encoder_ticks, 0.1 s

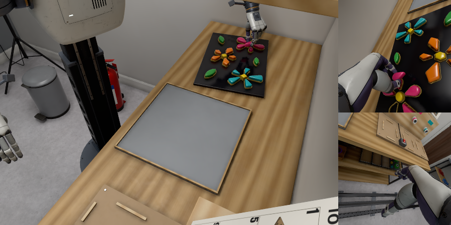R joints 79 124 -146 141 -15 -27 76, 190 -370 85, 0 0 -100, 100 0 0, 96, tips 15 -12 123, 21 106 124, 4 106 125, -13 107 122, -28 104 102. L joints 87 105 -134 66 165 -45 -102, 237 706 70, -1 0 -100, -95 31 0, 8, tips 15 -32 124, 16 -65 125, 7 -45 63, -10 -43 56, -22 -42 51. Torso joints 780. Base. Camera 876 -247 724, -56 40 -73, 60 80 -2
2952,3463,392,3656,1874,1737,2909,96,15,-12,123,21,106,124,4,106,125,-13,107,122,-28,104,102,3035,3245,527,2804,3927,1539,883,8,15,-32,124,16,-65,125,7,-45,63,-10,-43,56,-22,-42,51,780,0,0,2048

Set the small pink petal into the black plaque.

2958,3462,384,3653,1871,1736,2910,96,15,-12,123,21,106,124,4,106,125,-13,107,122,-28,104,102,3121,3271,471,2759,3910,1567,953,0,16,-40,122,16,-58,123,7,-45,63,-10,-42,56,-22,-42,51,782,0,0,2048
